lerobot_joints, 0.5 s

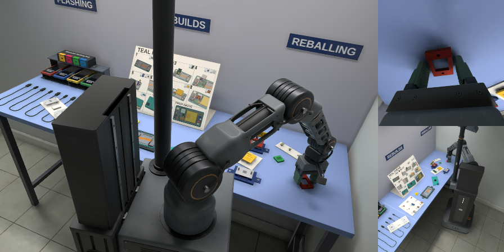R joints -41 59 79 0 42 114, 465 355 22, 0 0 -100, -95 -30 0, 59. Torso joints 558. Base. Camera 114 -490 790, -12 81 -58, 98 19 6
{"j1.pos": -41.2, "j2.pos": 58.6, "j3.pos": 79.1, "j4.pos": 0.1, "j5.pos": 42.3, "j6.pos": 113.5, "grip.pos": 62, "t1.pos": 558.2, "forward.pos": 0.0, "left.pos": 0.0, "turn_left.pos": 0.0}

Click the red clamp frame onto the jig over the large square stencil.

{"j1.pos": -41.1, "j2.pos": 59.8, "j3.pos": 78.8, "j4.pos": 0.0, "j5.pos": 41.5, "j6.pos": 113.7, "grip.pos": 20, "t1.pos": 558.2, "forward.pos": 0.0, "left.pos": 0.0, "turn_left.pos": 0.0}
